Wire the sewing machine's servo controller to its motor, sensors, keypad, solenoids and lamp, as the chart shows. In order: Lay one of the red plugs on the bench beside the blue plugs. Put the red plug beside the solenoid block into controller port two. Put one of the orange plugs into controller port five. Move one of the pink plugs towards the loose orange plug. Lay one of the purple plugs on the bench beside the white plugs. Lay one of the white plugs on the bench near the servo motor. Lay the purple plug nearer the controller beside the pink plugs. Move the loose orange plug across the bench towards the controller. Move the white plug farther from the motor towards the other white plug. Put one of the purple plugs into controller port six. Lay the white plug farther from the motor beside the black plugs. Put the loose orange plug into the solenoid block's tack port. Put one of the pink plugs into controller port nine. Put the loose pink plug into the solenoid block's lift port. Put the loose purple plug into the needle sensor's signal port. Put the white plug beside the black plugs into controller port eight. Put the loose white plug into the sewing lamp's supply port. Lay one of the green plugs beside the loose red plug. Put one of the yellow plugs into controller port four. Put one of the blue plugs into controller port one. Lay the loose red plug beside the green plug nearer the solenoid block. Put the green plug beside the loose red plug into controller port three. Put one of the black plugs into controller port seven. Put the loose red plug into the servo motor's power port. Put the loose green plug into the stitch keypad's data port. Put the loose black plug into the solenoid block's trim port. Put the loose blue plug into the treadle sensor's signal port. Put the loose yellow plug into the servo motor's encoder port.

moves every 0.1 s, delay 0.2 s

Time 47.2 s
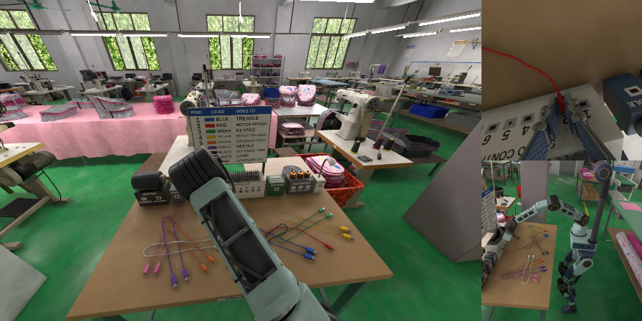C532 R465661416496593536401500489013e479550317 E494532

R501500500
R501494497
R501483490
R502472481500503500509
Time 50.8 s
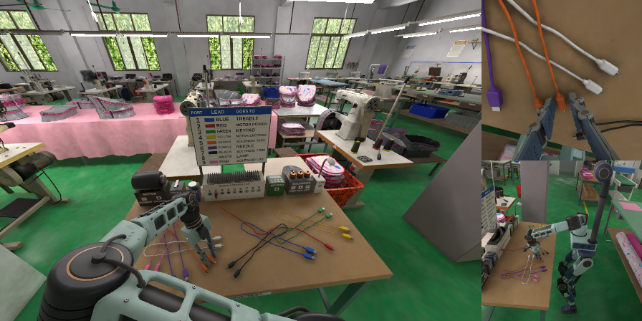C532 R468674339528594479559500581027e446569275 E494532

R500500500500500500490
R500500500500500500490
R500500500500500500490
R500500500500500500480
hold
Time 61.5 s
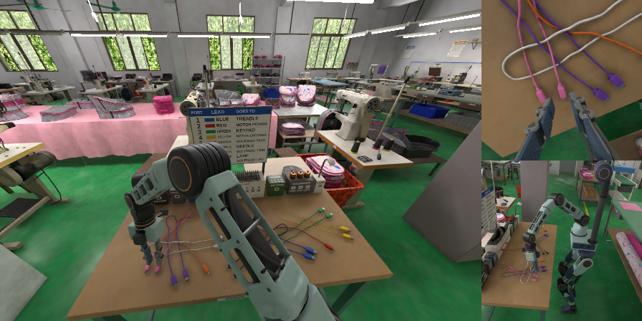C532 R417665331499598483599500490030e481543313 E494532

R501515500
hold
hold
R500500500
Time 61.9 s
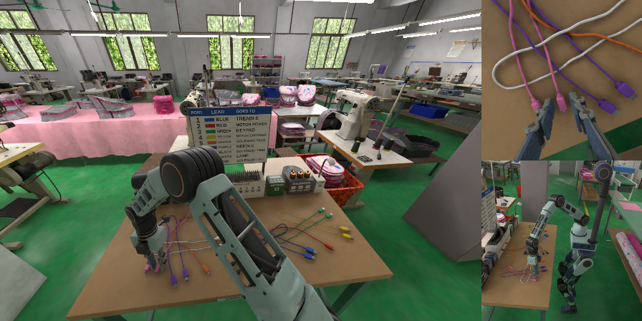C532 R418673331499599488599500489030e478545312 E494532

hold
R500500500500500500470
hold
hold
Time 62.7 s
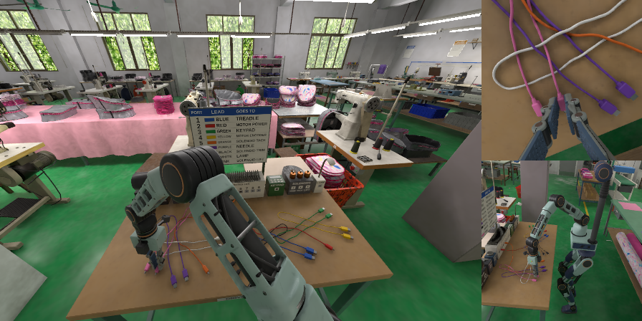C532 R418672332498599488599500489013e478545312 E494532

hold
R500488500499504500500e502493495
R500477501498510500500
R501480503497522501500
R502491505495533501500
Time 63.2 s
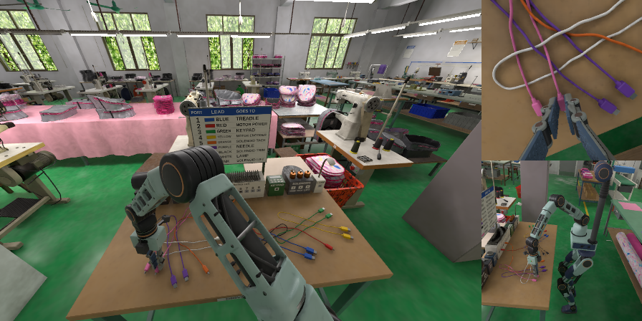C532 R418671331498599487599500487013e479544311 E494532

R502496506493538502500
R502496506494538504500
R502496506495538505500
R502497505496538505500
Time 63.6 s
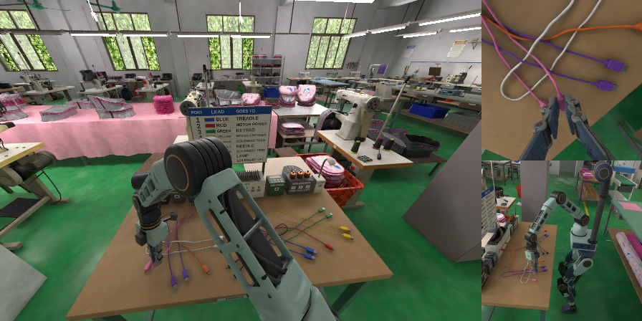C532 R419665333490598483584500446013e483539310 E494532

R502497506497539504500
R502497506498538504500e504486486
R501497506499539503500e498486480
R501496506500539502500e493487476
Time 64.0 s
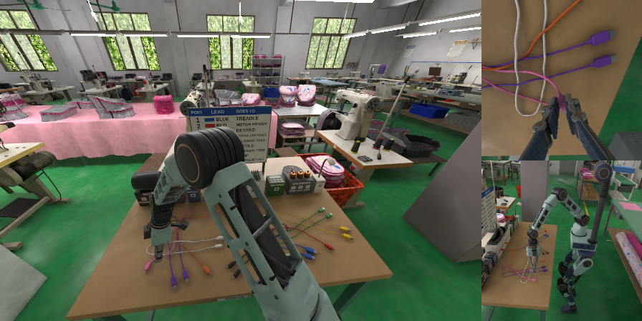C532 R419664336472596490534500406013e488533307 E494532

R500497506500539501500e486490470
R500498505500539500500
R500497505500539499500
R500497505501539499500
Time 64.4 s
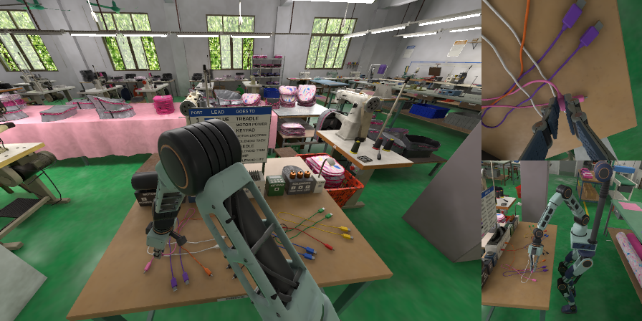C532 R419663338467594505483499401013e485529299 E494532

R500498505501539499500
R500498505501539499500
R500497505501539500500
R499497505501539500500
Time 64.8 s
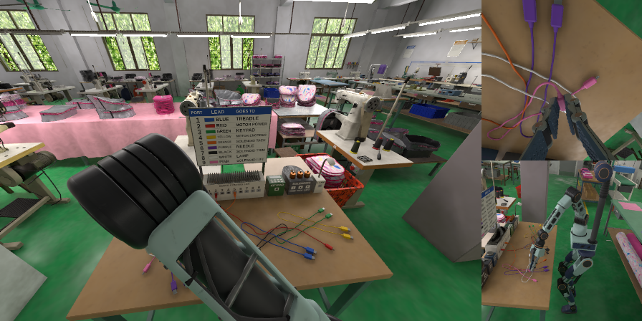C532 R420661341478595523426499432013e470531275 E494532

R501499503500539500500
R502501501500539499500
R504503499500539499500
R505504498500540500500e478538477
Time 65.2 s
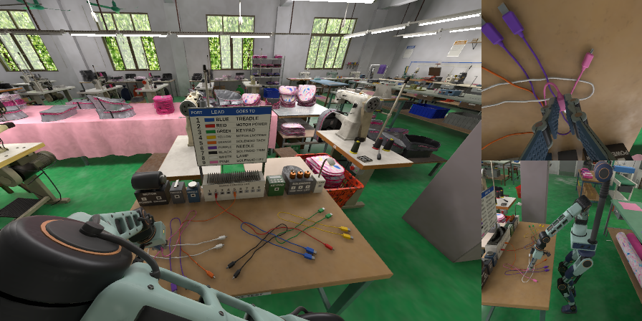C532 R420660342492595531403499477013e461540261 E494532

R505504498500540500500
R505504498500539500500
R506504498500539500500
R506504498500539500500
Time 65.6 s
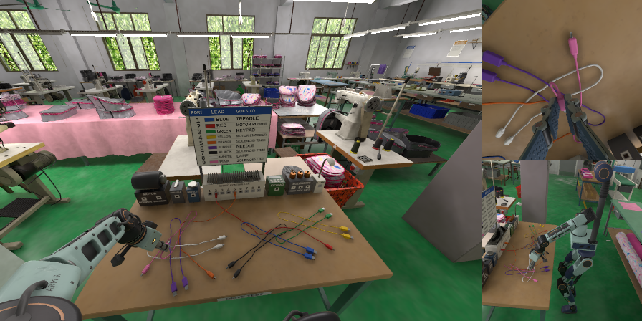C532 R422661342512595530407500536013e451555252 E494532

R506504497500540500500
R505505497500539500500e492522517
R505504497499536501500e494518518
R506504498499534501500
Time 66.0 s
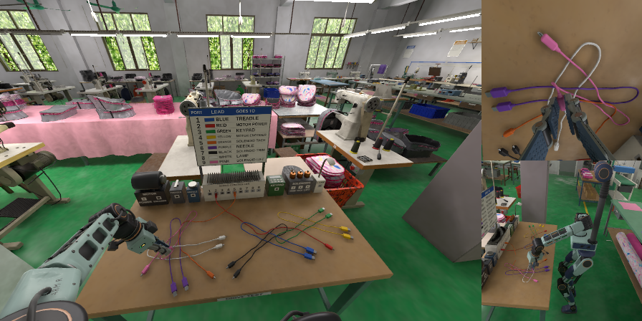C532 R425663340529594517449500586013e445569257 E494532

R506504498500531500500
R506504498500530500500
R505503497500529500500
R506503498500529500500
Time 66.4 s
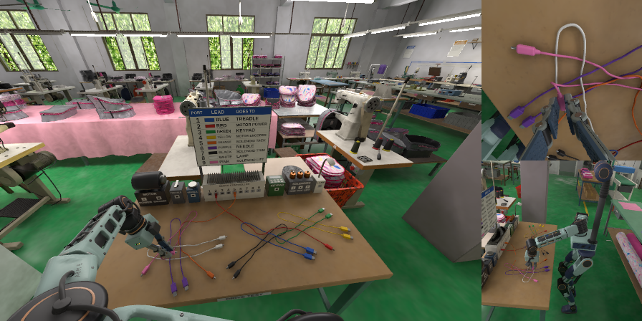C532 R427665339533594503491500600013e444574263 E494532

R505504498500529501500e500506514
R506504498499529501500
R506504498499529500500
R506503498500529500500
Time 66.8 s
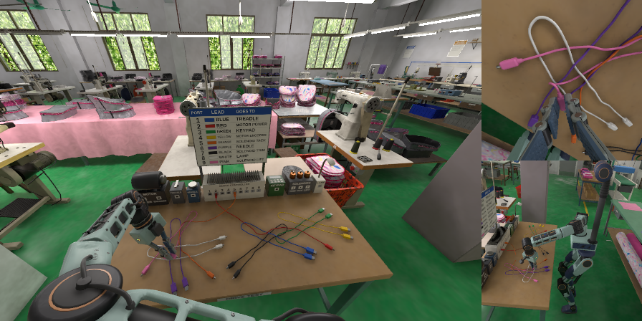C532 R429666338530595487540500592013e444576271 E494532

R505504498500529500500
R505504498500528500500e501501507
R504507499500522500500e500504504
R503510499500515500500
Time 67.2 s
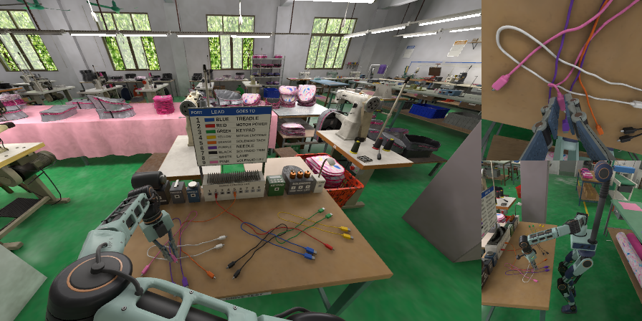C532 R431667337523595477572500570013e445576275 E494532

R502513499500507500500
R501514500500502500500
R500509500
hold
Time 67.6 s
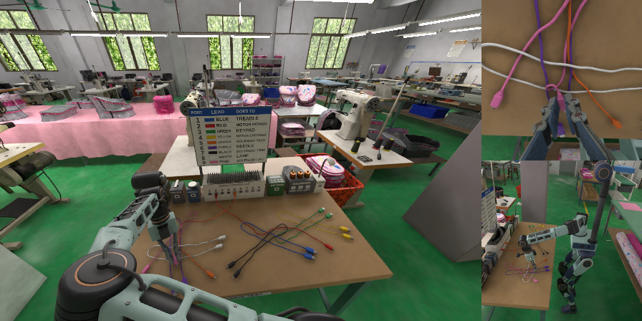C532 R433671337517595472586500551013e445577277 E494532

hold
R500503500500499500510
R500503500500499500508
hold
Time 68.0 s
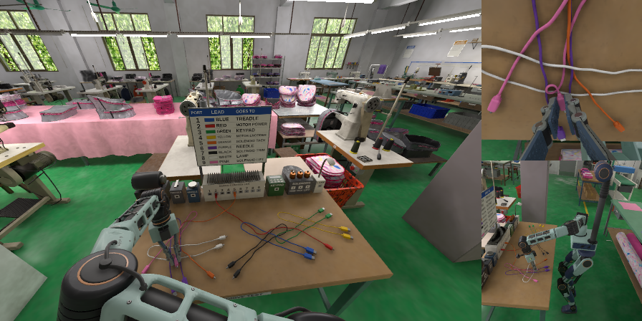C532 R432673337516595472586500550014e445578277 E494532

hold
R499497501
R497486502
R496474501500500500513
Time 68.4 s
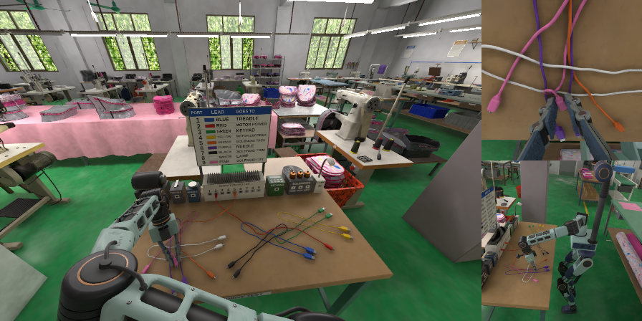C532 R432672337517595472586500551020e445578277 E494532

R497464498e503483494
R501466486499498500500e502481484
R508476470e501479470
R511488464499497499500e501483466
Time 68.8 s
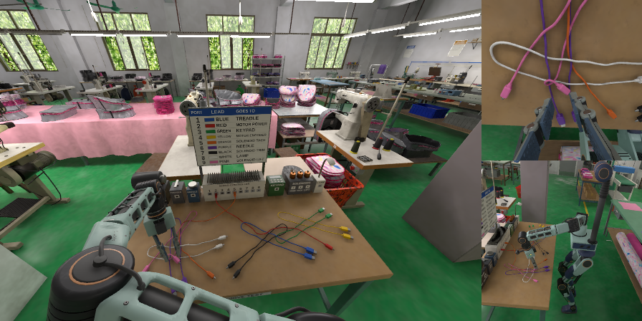C532 R432659335517595472586500551034e446571273 E494532

R510497470e501490473
R506502482
R503502493499499499500
hold
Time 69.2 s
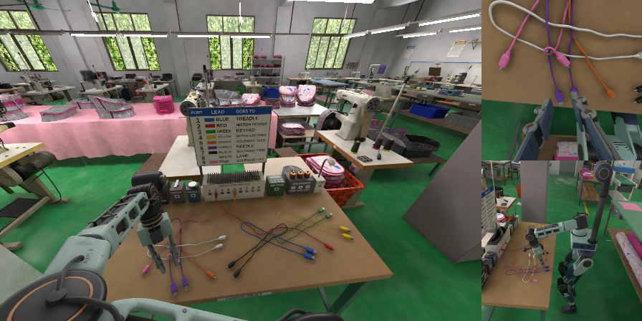C532 R436657323518594472584500554034e446566263 E494532

hold
R501509493500501500497
R503518486
R504524482500501500500
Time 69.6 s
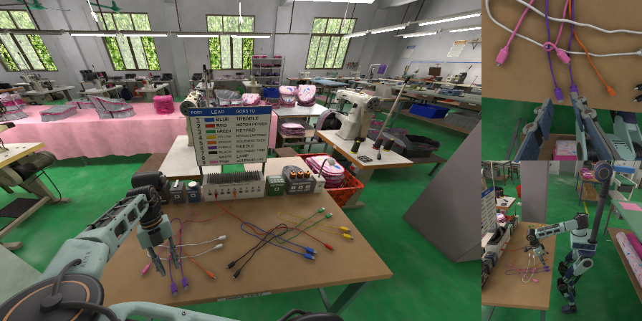C532 R436657322518594471584500554034e446566262 E494532

R504526483
R502523489e496513493
R501519495
R501516498
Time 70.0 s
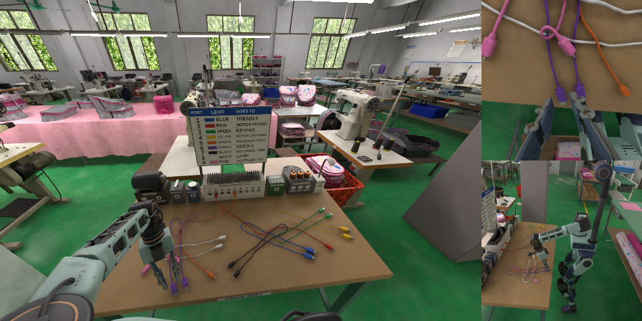C532 R437669315518594471585500553031e445570256 E494532

R500514499500501500500
R500508500
hold
hold
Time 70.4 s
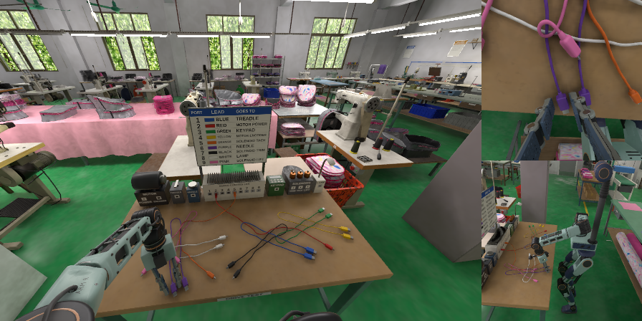C532 R438674314518594471585500552031e444572257 E494532

R500501500
R500500501500500500490
R500500501500500500490
R500500500500500500490
R500500499500500500479
hold
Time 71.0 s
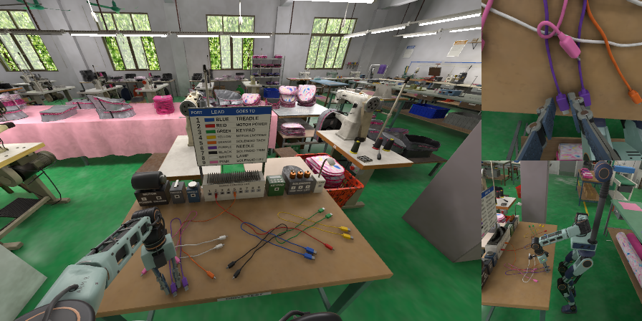C532 R438674314518594471585500552021e444572257 E494532

hold
hold
hold
hold
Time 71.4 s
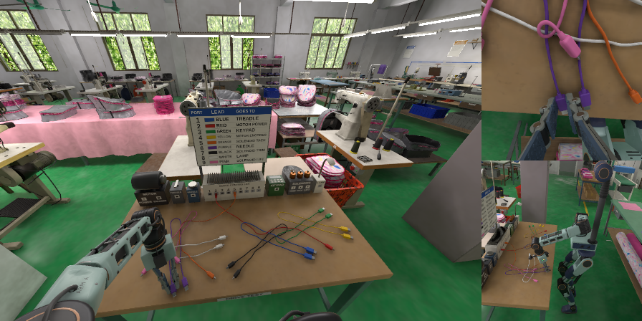C532 R438674314518594471585500552017e444572257 E494532

hold
R496486502500498500500
R489474504500496500500
R473474508500491500500e501496506
R459480514500486500500e498507515
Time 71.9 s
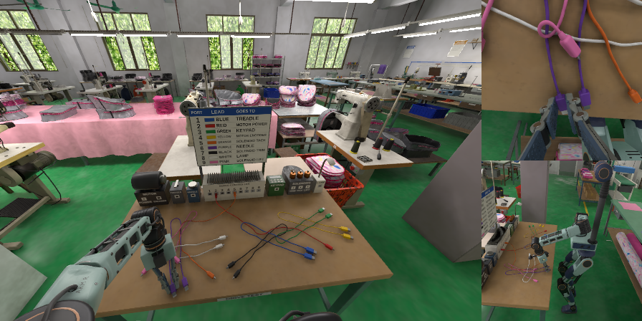C532 R437672314518594471585500553017e445571257 E494532

R456480520500484500500e497510524
R461475525499483501500
R472470530499483501500
R482467535500484501500
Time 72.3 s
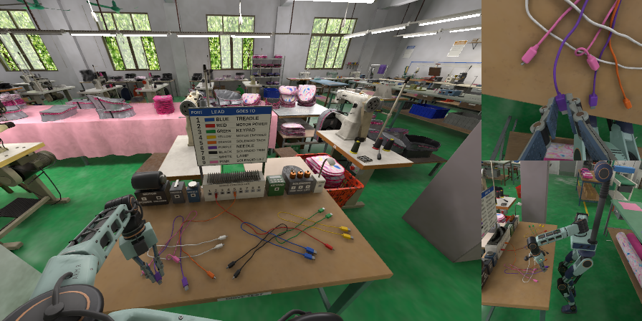C532 R422661320524594475574499568017e445572262 E494532

R494467541500484501500
R505472544500484501500
R517482545500485501500
R525490546500486501500e508501524
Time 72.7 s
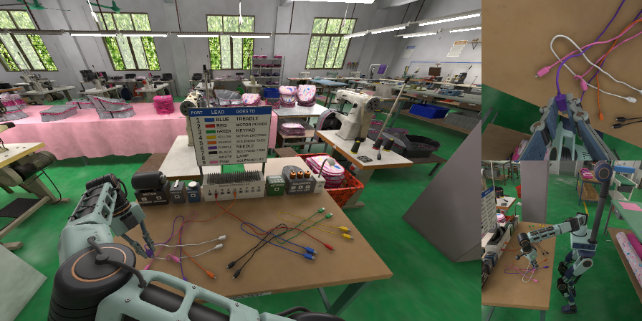C532 R414646337530594482552500585017e447572282 E494532

R530497544500486500500
R533502544500486500500
R535509542501486500500
R536516538501486500500
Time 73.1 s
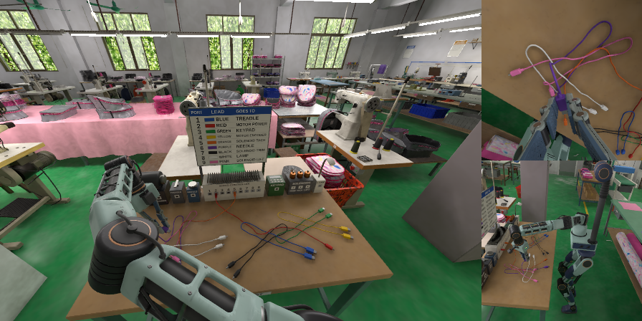C532 R423642354532594487535501594017e450572290 E494532

R537522533501485499500
R536526528501485500500e498506500
R534529519501485500500
R533530511502485500500
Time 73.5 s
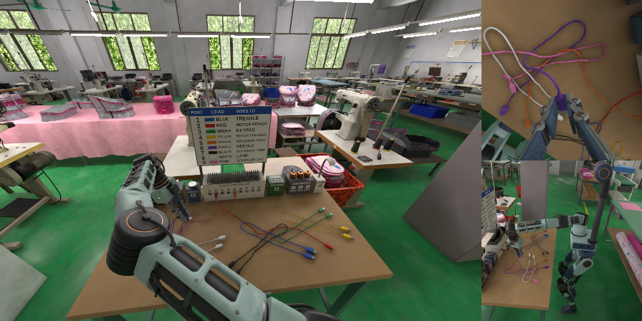C532 R441650373534594495511501599017e452574296 E494532

R531532502502484500500
R527531497501485499500
R519526495501489499500
R511521496500494500500
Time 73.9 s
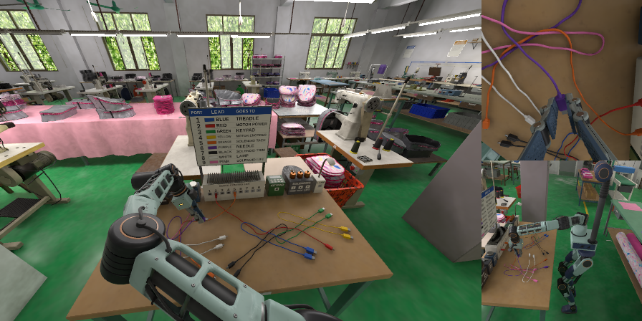C532 R454662377533594503491500600017e450574292 E494532

R504517498500498500500
R502515500
R500509500
hold
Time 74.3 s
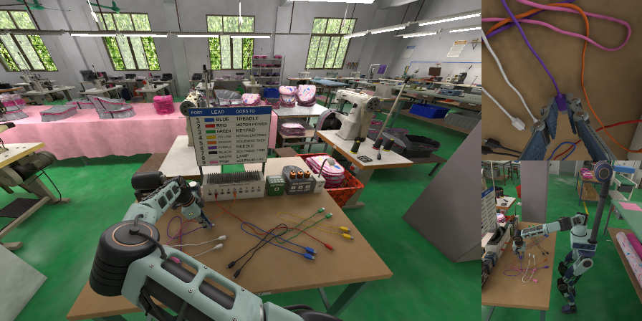C532 R459672376533594507480500598017e449576290 E494532

hold
hold
hold
R500500500500500500510
R500500500500500500509
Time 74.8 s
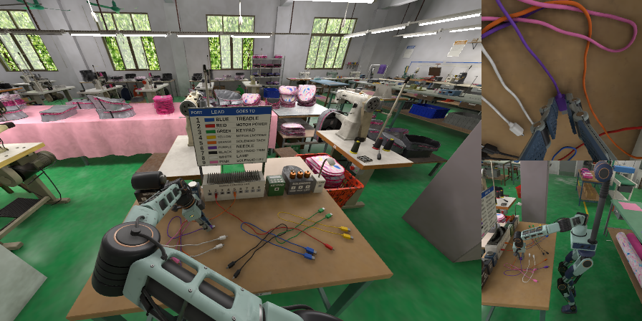C532 R459674376533594507480500598017e449577290 E494532

hold
hold
R497492498
R493478495e499491491
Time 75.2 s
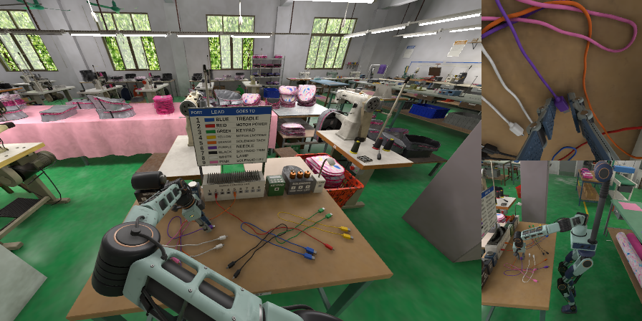C532 R459674376533594507480500598026e449577290 E494532

R498467491500499500504
R513461489
R533464491500498500500
R552473493500497500500
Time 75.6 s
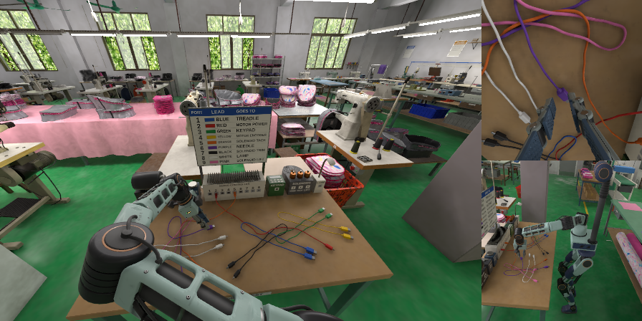C532 R459663373533594507479500598029e449572286 E494532

R563482494500497499500e510473494
R567487494500497499500e511476499
R568493494500496499500e513478504
R569499494500496498500
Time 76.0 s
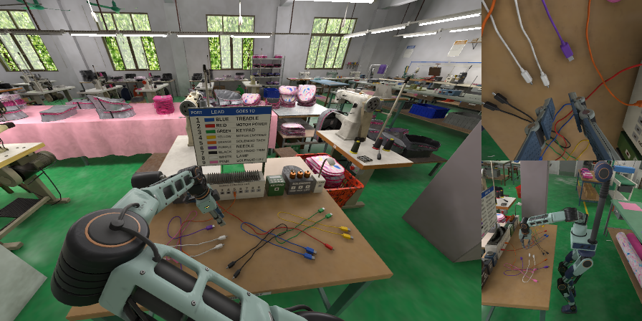C532 R481653370532594509475499597030e453558281 E494532

R559505495
R543507496500498499500
R527506498
R511502499
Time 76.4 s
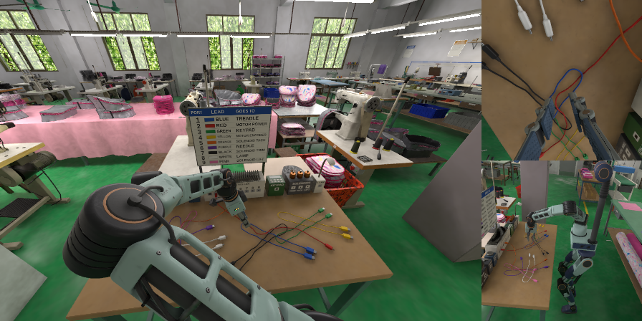C532 R508653367532594510471500596030e459548285 E494532

R502501500
hold
hold
B500501500
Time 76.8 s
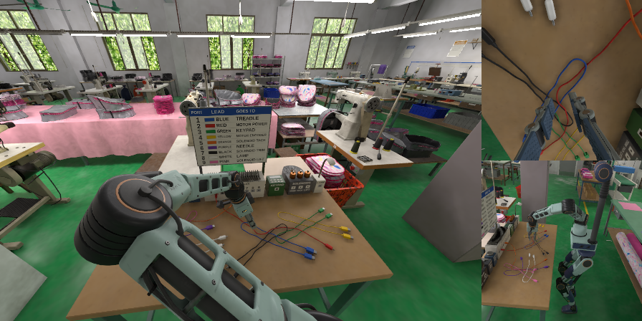C532 R513654367532594511470500595030e461546288 E494532

B500506500
B500513500
B500519500
B500525500
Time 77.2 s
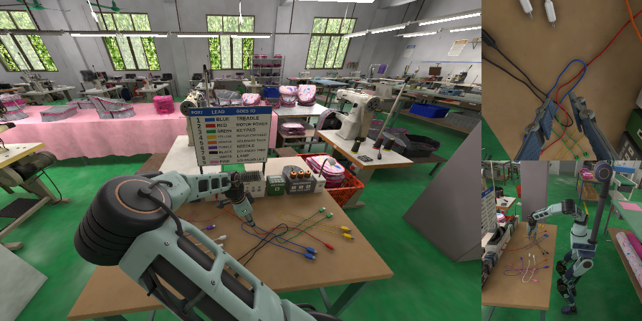C532 R512654367532594511470500595030e461547288 E494532

B500529500
B500532500
B500534500
B500534500
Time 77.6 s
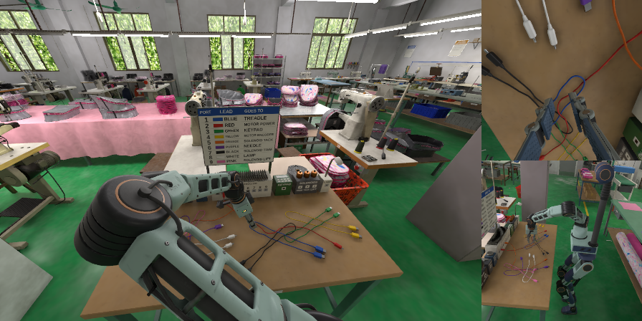C532 R513654367532594511470500595030e461547288 E494532

B500534500
B500531500
B500528500
B500523500
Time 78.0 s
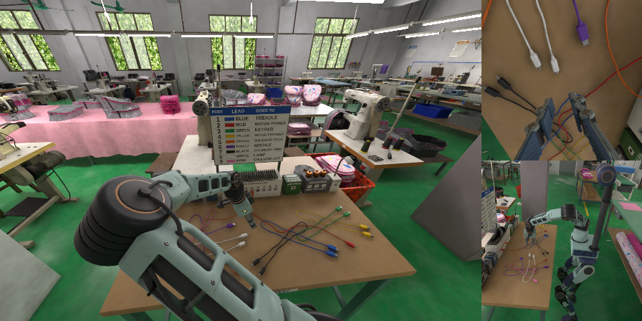C532 R513654367533594511470500595030e461547288 E494532

B500518500
B500512500
B500505500
hold
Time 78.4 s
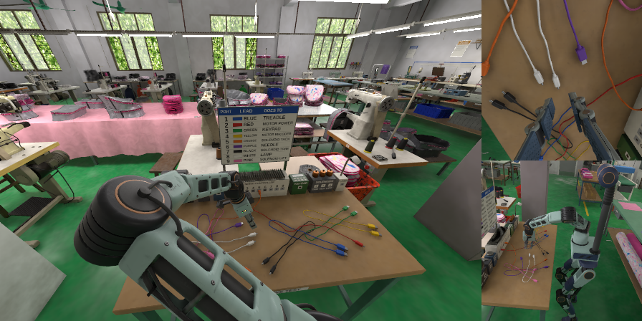C532 R513654367533594511470500595030e462547288 E494532

hold
hold
hold
R501511499500501500497
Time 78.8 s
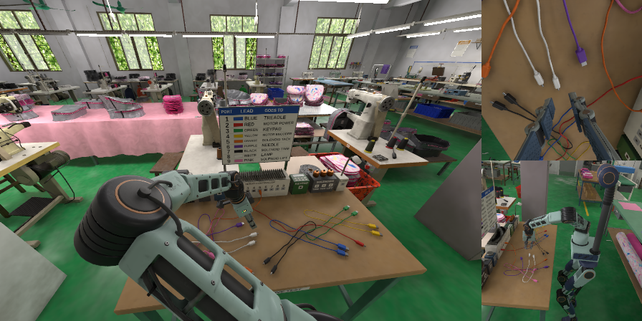C532 R513654367532594511470500595030e461547288 E494532

R502523498
R502531498500501500500
R502531498500501500500
R501526498500501500500
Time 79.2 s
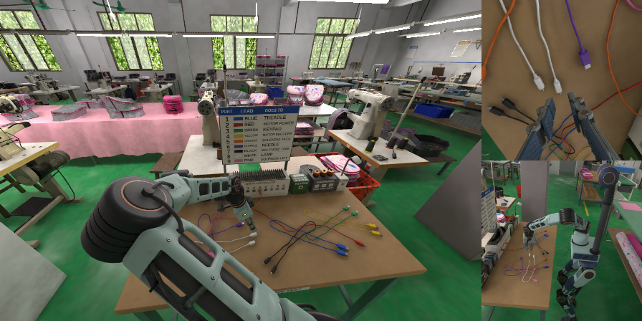C532 R513663366533594510471500596027e460550291 E494532

R501520499
R500516500
R500514500
R500509500
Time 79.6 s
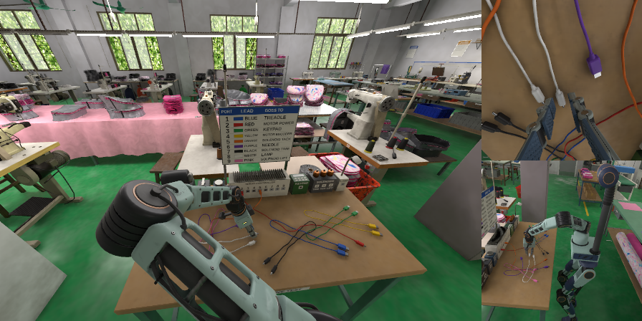C532 R514671366533594510472500596027e459554294 E494532

hold
hold
R501501500
R502500500500500500473
hold
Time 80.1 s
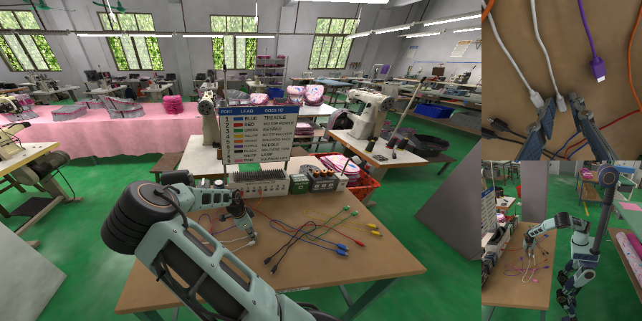C532 R514674366533594510472500596027e459556296 E494532

hold
hold
hold
hold
hold
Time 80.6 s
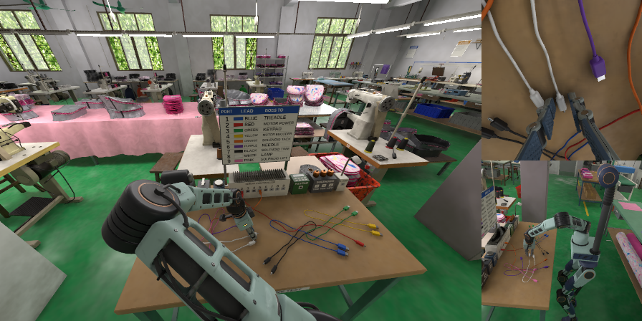C532 R514674366533594510472500596027e459556296 E494532

hold
hold
hold
hold
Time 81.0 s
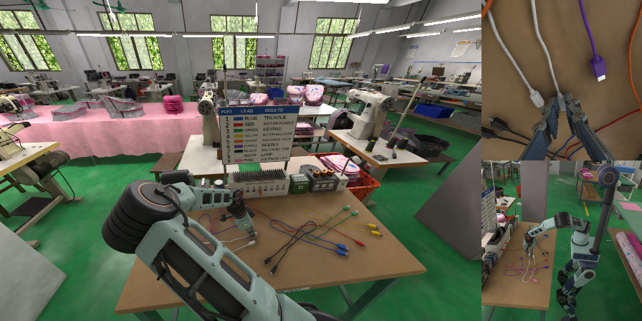C532 R514674366533594510472500596013e459556296 E494532

hold
R496487500
R489475500500499500500e497491483
R473474498500497500500e492494475
R458480498500496500500e489498471
